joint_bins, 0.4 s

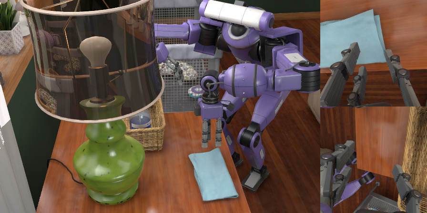R joints 129 71 -58 96 123 -95 29, 600 -62 883, -21 40 -89, 49 -75 -45, 80. L joints 134 76 -88 112 91 -85 24, 627 163 717, 9 10 -99, -65 -75 -14, 44. Torso joints 146. Camera 1663 843 1652, -63 -57 -54, -66 75 -2

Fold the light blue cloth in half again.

128 128 128 128 128 128 128 160 116 117 118 121 114 144 132 88 127
